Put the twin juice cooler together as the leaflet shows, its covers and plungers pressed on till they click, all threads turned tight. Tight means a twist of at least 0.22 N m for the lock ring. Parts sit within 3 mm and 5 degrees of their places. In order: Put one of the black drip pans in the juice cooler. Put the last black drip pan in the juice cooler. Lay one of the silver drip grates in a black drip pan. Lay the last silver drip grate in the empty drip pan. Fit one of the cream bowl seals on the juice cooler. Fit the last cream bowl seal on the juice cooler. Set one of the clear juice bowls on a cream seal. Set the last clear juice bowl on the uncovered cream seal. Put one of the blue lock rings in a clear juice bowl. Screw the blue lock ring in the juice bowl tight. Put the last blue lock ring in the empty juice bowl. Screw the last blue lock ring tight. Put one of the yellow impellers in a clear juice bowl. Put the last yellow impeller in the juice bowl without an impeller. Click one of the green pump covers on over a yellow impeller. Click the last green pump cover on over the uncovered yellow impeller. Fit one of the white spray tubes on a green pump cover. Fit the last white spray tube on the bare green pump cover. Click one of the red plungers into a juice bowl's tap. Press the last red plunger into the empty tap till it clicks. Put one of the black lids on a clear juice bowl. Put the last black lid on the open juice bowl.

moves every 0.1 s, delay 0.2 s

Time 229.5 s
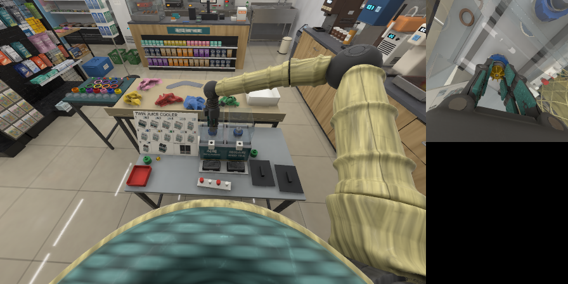C550 R498646408499600501533501406025e597543356 E501550

hold
R499495500
R499485499
R499471500e504486495
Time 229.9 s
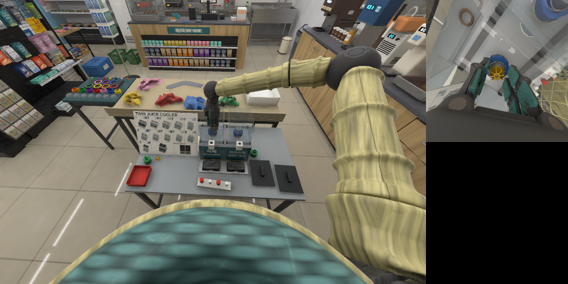C550 R499646408500600501533501406038e598544356 E501550

R500457500e504480493
R494451499500499500500e502476492
R483451497500496500500e491477496
R471458494500493500500e481480500
